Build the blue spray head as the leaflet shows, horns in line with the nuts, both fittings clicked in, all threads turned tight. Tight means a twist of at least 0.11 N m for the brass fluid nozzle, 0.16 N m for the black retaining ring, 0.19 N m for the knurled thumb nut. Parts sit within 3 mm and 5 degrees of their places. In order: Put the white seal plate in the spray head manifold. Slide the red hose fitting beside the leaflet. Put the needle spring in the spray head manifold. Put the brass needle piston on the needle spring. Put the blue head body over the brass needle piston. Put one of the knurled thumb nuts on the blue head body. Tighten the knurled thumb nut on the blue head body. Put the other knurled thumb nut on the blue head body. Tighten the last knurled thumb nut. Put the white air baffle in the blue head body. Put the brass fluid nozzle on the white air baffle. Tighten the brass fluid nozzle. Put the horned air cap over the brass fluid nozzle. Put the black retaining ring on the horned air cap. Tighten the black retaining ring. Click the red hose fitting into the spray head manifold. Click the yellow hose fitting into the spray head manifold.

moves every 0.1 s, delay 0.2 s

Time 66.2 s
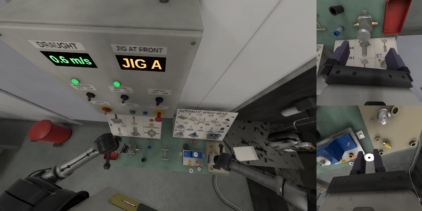C564 R597712252500600500598500482023e633600219 L444673269500600500405500531094e375633225

R489515507500491500500
R496515502500497500500
R499509501
hold
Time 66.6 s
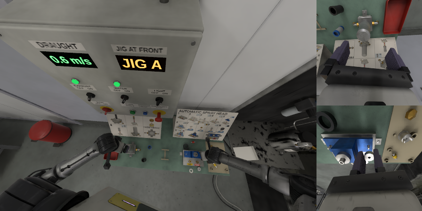C564 R587714258500600500599500512023e627604227 L444673270500600500405500531094e375633225

hold
hold
R500501500
R500503500
R500505501
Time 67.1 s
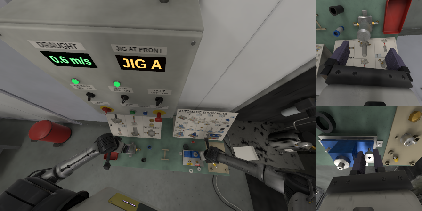C564 R587717259500600500599500513023e626606228 L444673269500600500405500531094e375633225

R500506501
R500506500
R500506500
R500506500
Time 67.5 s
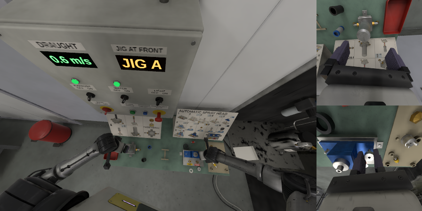C564 R587719259500600500599500513023e625607229 L444673269500600500405500531094e375633225

R500506500
R500504500
hold
R500500500
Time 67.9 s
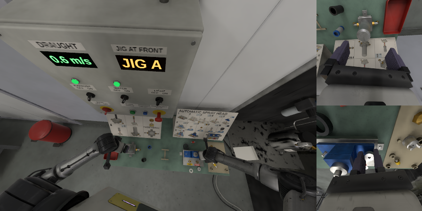C564 R587721259500600500599500513023e624609229 L444673269500600500405500531094e375633225

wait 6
R500501500500503501500
R500501500500522501500
R500501500500542500500
R500501500499553500500
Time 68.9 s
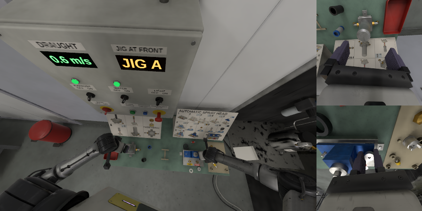C564 R587721259500600500599500511023e624609229 L444673269500600500405500531094e375633225

R500501500499555500500
R500501500500555500500
R499501501500555500500
R499501501500555500500
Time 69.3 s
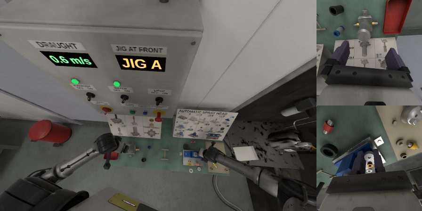C564 R587721259500600500584500446023e625613222 L444673269500600500405500531094e375633225

R499501501500555500500
R499501501499555500500e497509488
R499501501499555500500
R499501501500555500500
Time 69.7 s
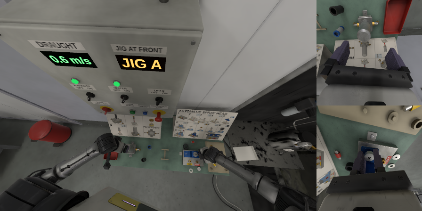C564 R587721259500600500521500402023e624618214 L444673269500600500405500531094e375633225

R499501501500555500500
R499501501500555500500
R499501502500555500500
R499501502500554500500e494509489
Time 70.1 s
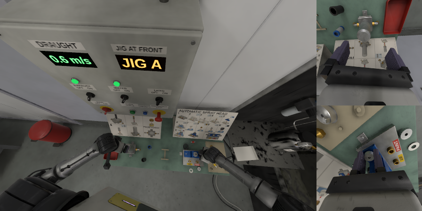C564 R587721259500600499446499416023e622622208 L444673269500600500405500531094e375633225

R499501502500555500500
R499501502500555500500
R499501502500555500500
R500501502500555500500
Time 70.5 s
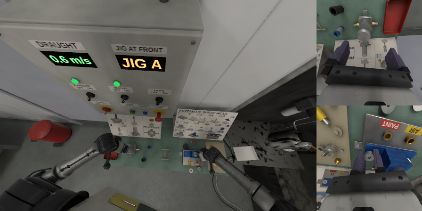C564 R587721259500600499402499480023e620626203 L444673269500600500405500531094e375633226

R500501502500555500500
R500501502500555500500e490510489
R500501502500555500500
R500501502500555500500
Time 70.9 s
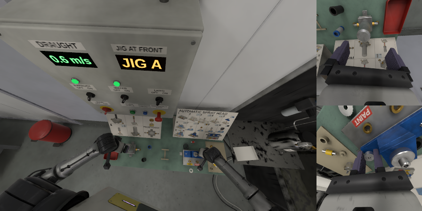C564 R587721259499600500417500555023e616631197 L444673269500600500405500531094e375633226

R500501502500555500500
R500501502500555500500
R500501502500551500500e485512490
R500501501500533500500
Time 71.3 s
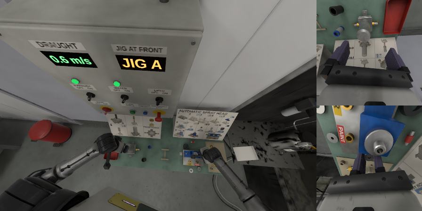C564 R587721259499600500481500598023e611635191 L444673269500600500405500531094e375633225

R500501501500513500510
R500501501500503500505
hold
hold
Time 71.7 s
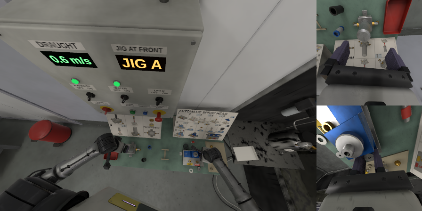C564 R587721259499600500529500596023e607639188 L444673269500600500405500531094e375633225

hold
R500500501
R500500500500496500500
R500500500500477500500
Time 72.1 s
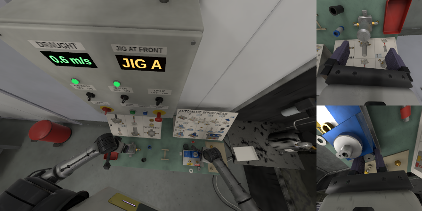C564 R587722259499600500530500595028e606639188 L444673270500600500405500531094e375633225

R500499500500456500500
R501499501500446500500
R501500500500444500500
R500500500500444500500e516486515
